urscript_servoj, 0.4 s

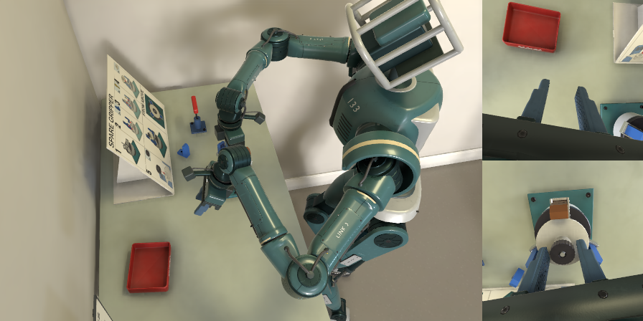R joints 90 2 -87 81 -90 93 -132, 442 66 1007, 0 0 -100, -50 86 0, 38. L joints 64 63 -51 119 -116 95 56, 478 300 1054, 44 7 -89, 16 -99 0, 36. Torso joints 423. Base. Camera 249 908 2006, 12 -63 -77, -98 -18 -1
servoj([1.5730, 0.0430, -1.5193, 1.4070, -1.5786, 1.6248, -2.3070]) # right
rq_move(167) # right
servoj([1.1203, 1.0937, -0.8868, 2.0802, -2.0222, 1.6612, 0.9833]) # left
rq_move(171) # left
set_torso([0.423])
set_base([0.000, 0.000, 0.0000])

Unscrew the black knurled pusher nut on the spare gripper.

servoj([1.5666, 0.0396, -1.5049, 1.4066, -1.5918, 1.6421, -1.3746]) # right
servoj([1.1232, 1.0929, -0.8854, 2.0796, -2.0199, 1.6645, 0.9827]) # left
set_torso([0.422])
